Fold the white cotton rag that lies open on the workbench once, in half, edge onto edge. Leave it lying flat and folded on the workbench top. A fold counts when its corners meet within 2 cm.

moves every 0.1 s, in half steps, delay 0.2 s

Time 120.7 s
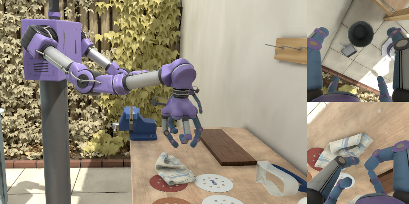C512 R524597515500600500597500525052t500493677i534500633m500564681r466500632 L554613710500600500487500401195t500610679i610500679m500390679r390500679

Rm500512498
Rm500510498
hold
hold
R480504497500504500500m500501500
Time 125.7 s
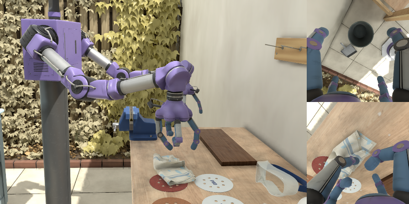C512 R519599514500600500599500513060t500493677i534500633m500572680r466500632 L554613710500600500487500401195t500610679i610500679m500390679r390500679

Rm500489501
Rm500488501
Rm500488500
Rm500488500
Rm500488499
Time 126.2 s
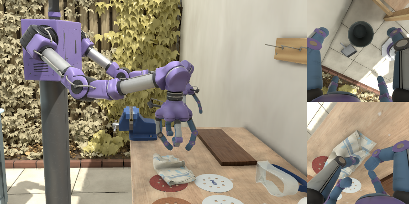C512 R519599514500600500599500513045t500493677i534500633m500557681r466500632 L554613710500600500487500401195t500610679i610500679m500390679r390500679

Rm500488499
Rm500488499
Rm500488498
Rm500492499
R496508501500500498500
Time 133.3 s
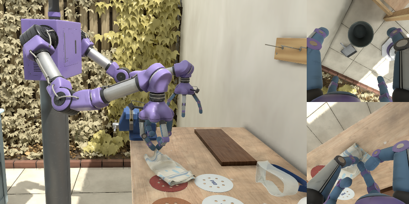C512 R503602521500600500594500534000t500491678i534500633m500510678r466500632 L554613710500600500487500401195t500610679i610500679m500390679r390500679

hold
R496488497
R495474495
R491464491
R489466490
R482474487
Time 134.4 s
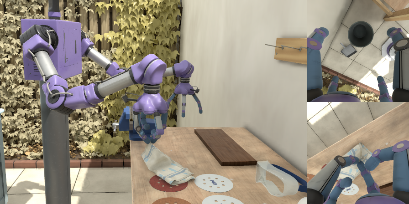C512 R496594516500600500594500534000t500491678i534500633m500510678r466500632 L554613710500600500487500401195t500610679i610500679m500390679r390500679

R485504492
hold
hold
hold
R502500502
R511504506501502494500
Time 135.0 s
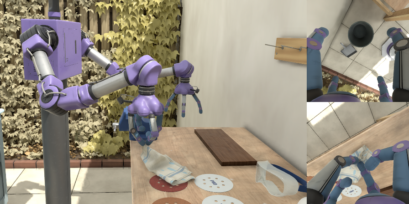C512 R493595514500600500594500534000t500491678i534500633m500510678r466500632 L554613710500600500487500401195t500610679i610500679m500390679r390500679

R522508512504504490500
R530512515504504486500
R532514517504504485500
R528518515505504483500
R524520514505506483500
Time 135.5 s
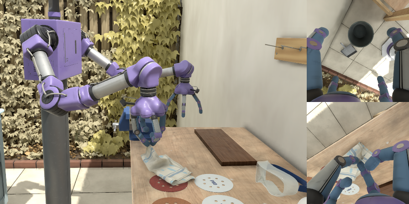C512 R499597517508600503595491531000t500491678i534500633m500510678r466500632 L554613710500600500487500401195t500610679i610500679m500390679r390500679

R520522511505506483500
R519524511505506483500
R517522509504504485500
R513520508502504486500
R507510505502502490500
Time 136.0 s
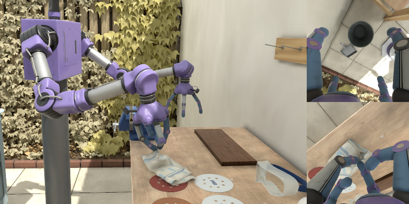C512 R505603520523597507594476526000t500491678i534500633m500510678r466500632 L554613710500600500487500401195t500610679i610500679m500390679r390500679

hold
R500500500
hold
hold
hold
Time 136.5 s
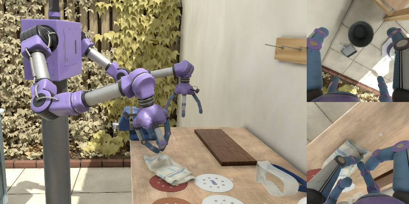C512 R506604521527596507593472525000t500491678i534500633m500510678r466500632 L554613710500600500487500401195t500610679i610500679m500390679r390500679

R494488497499500504500
R487474494499498506500
R481462489499496508500
R478460488499496508500
R474466486497496508500
R468478483499498506500
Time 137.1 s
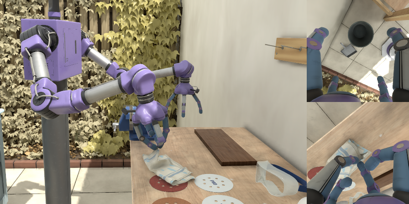C512 R503599520523597507593476527000t500491678i534500633m500510678r466500632 L554613710500600500487500401195t500610679i610500679m500390679r390500679

R465492480499498504500
R465500480
R468504483
R474504486
R485504490
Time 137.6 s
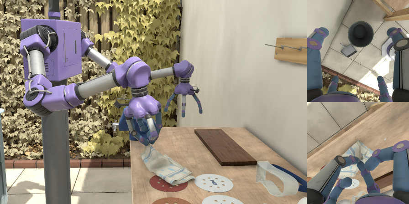C512 R494595515519598505594480529000t500491678i534500633m500510678r466500632 L554613710500600500487500401195t500610679i610500679m500390679r390500679

R496500497502500500500
hold
hold
hold
hold
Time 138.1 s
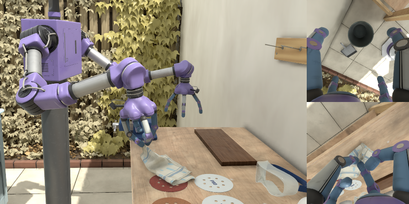C512 R492595513519598506594480528000t500491678i534500633m500510678r466500632 L554613710500600500487500401195t500610679i610500679m500390679r390500679

R502512502501504492500
R503524505502510484500
R505530507505512479500
R509528507506512477500
R513526510504512476500
R514522512503512478500
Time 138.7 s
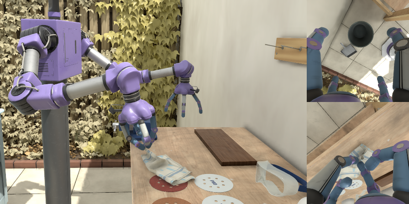C512 R494601515532595507592467521000t500491678i534500633m500510678r466500632 L554613710500600500487500401195t500610679i610500679m500390679r390500679

R518520515503512478500
R520518515503512480500
R520514513
R522510512
R522508512
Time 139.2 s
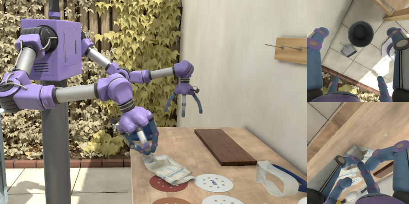C512 R498605518547588505588453511000t500491678i534500633m500510678r466500632 L554613710500600500487500401195t500610679i610500679m500390679r390500679

R520506511
R513504506
hold
hold
hold
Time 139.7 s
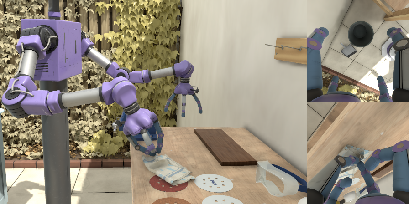C512 R503607520547588506587453511000t500491678i534500633m500510678r466500632 L554613710500600500487500401195t500610679i610500679m500390679r390500679

R506492503
R512486504
R519488507499500504500
R523494508500500510500
R527498508500502514500
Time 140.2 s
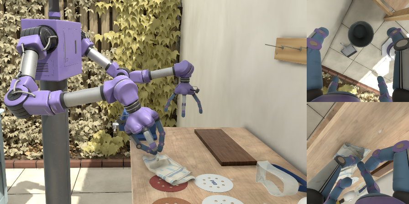C512 R505605521546588506588453511000t500491678i534500633m500510678r466500632 L554613710500600500487500401195t500610679i610500679m500390679r390500679

R527500510498502516500
R525502510498500514500
R521500509498500512500
R511500506499500508500
hold
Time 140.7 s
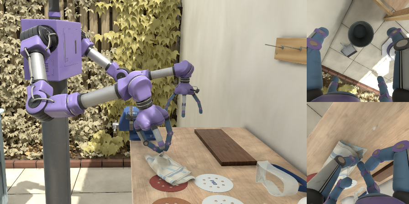C512 R510605523536593505593464511000t500491678i534500633m500510678r466500632 L554613710500600500487500401195t500610679i610500679m500390679r390500679

R500502500
hold
hold
hold
hold
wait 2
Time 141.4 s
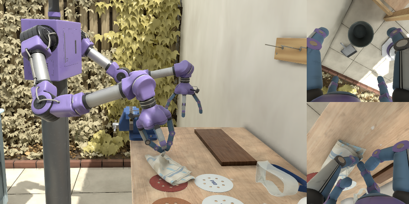C512 R511605524534594504593465511000t500491678i534500633m500510678r466500632 L554613710500600500487500401195t500610679i610500679m500390679r390500679

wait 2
R500506500
R500514500500500502500
R496518497498496512500
R495516495497490522500
R495512495495486530500
R494512497493484533500
R494508499493482533500
